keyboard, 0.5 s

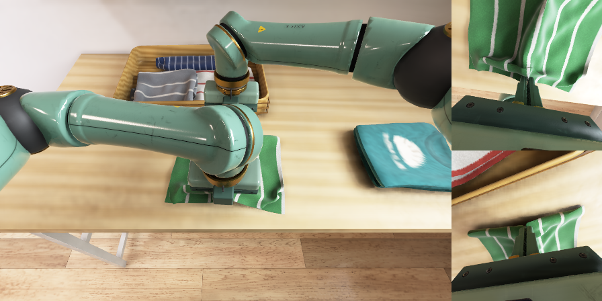R 12 411 358, 0 99 -10, 100 -1 -5, 3. L -1 413 188, 0 99 11, 100 0 -6, 3. Base. Head 0 54. Camera 1236, 0 81 58, 100 0 0

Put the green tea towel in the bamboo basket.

R> d24 r62 s9 i6 e16 j1 z3 L> a23 r62 w1 i3 e15 j1 z3
